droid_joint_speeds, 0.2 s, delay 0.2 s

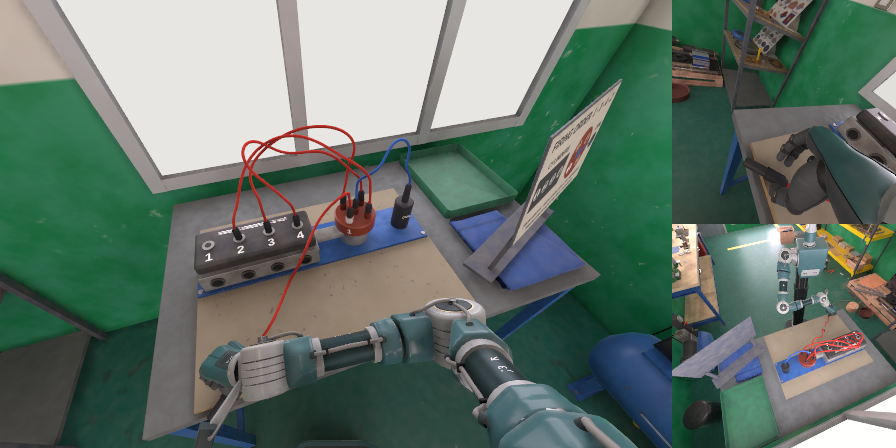R joints 45 11 -96 113 23 -61 51, 250 227 49, -15 11 -98, 49 87 3, 32, tips 15 23 124, 24 70 125, 6 70 126, -10 40 66, -22 39 59. Torso joints 781. Base. Camera 132 -1 681, 67 0 -74, -1 -100 0

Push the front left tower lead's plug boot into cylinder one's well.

[-0.06, 0.01, -0.03, -0.11, -0.05, 0.11, -0.03, 0.67, 0.000, 0.000, 0.000, 0.000, 0.000, 0.000, 0.000, 0.000, 0.000, 0.000, 0.000, 0.000, 0.000, 0.000, 0.000, 0.000, 0.000, 0.000, 0.00]
